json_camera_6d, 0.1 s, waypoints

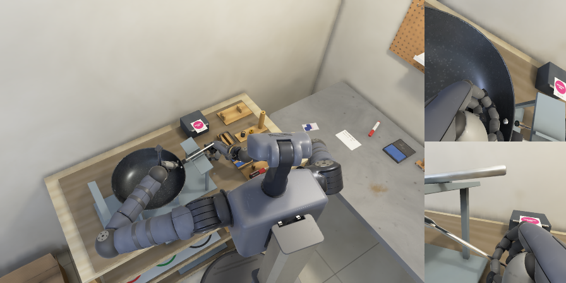R -34 70 1738, -69 50 53, -45 -86 22, 0, tips 18 40 106, 19 53 108, 7 45 63, -10 42 56, -22 41 51. L -165 99 1571, 65 -6 76, 76 3 -64, 0, tips 17 -40 105, 20 -51 107, 6 -44 68, -10 -42 60, -21 -40 55. Base. Camera 1478, 2 -62 -78
{"right": {"position": [-0.034, 0.070, 1.738], "rotation": [-0.568, 0.083, -0.819, -0.450, -0.864, 0.225], "gripper": 0.000, "thumb": [0.018, 0.040, 0.106], "index": [0.019, 0.053, 0.108], "middle": [0.007, 0.045, 0.063], "ring": [-0.010, 0.042, 0.056], "little": [-0.022, 0.041, 0.051]}, "left": {"position": [-0.165, 0.099, 1.571], "rotation": [-0.017, -0.997, -0.070, 0.764, 0.032, -0.645], "gripper": 0.000, "thumb": [0.017, -0.040, 0.105], "index": [0.020, -0.051, 0.107], "middle": [0.006, -0.044, 0.068], "ring": [-0.010, -0.042, 0.060], "little": [-0.021, -0.040, 0.055]}, "base": [0.000, 0.000, 0.000]}

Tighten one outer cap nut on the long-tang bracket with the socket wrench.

{"right": {"position": [-0.034, 0.071, 1.735], "rotation": [-0.565, 0.091, -0.820, -0.405, -0.897, 0.179], "gripper": 0.000, "thumb": [0.023, 0.067, 0.082], "index": [0.026, 0.025, 0.082], "middle": [0.007, 0.045, 0.063], "ring": [-0.010, 0.043, 0.056], "little": [-0.021, 0.041, 0.051]}, "left": {"position": [-0.165, 0.099, 1.570], "rotation": [-0.099, -0.995, 0.007, 0.751, -0.079, -0.655], "gripper": 0.000, "thumb": [0.018, -0.041, 0.105], "index": [0.020, -0.049, 0.107], "middle": [0.006, -0.044, 0.068], "ring": [-0.010, -0.042, 0.060], "little": [-0.022, -0.040, 0.055]}, "base": [0.000, 0.000, -0.001]}
